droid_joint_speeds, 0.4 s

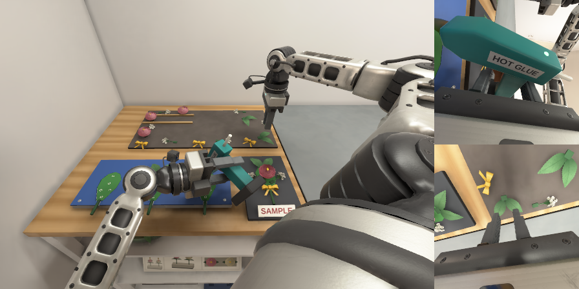R joints 99 92 -101 88 -90 88 -46, 344 -562 934, 1 1 -100, 66 -75 0, 25. L joints 34 -16 -55 76 87 -60 -160, 275 -301 957, -41 -89 -18, -18 -11 98, 48. Torso joints 400. Base. Head -46 40. Camera 99 -61 1282, 54 -55 -64, -71 -70 0

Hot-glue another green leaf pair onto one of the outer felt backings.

[-0.19, -0.15, -0.12, -0.01, 0.01, -0.31, 0.09, 0.78, 0.01, -0.01, 0.00, -0.02, 0.02, -0.02, -0.02, 0.62, 0.000, 0.000, 0.000, 0.000, 0.00, 0.00]
